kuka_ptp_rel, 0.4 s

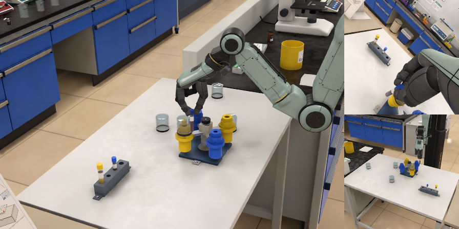R joints -36 9 127 1 -99 -1, 461 309 1055, 1 1 -100, 79 61 1, 5, tips 20 41 148, 30 65 150, 8 65 150, -13 52 68. Torso joints 741. Base. Camera -545 1249 1755, 68 -58 -46, -66 -75 -3

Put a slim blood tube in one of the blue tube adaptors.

PTP_REL {A1 7.39, A2 -6.46, A3 8.78, A4 5.71, A5 -2.59, A6 -5.78}
GRIP(0.0)
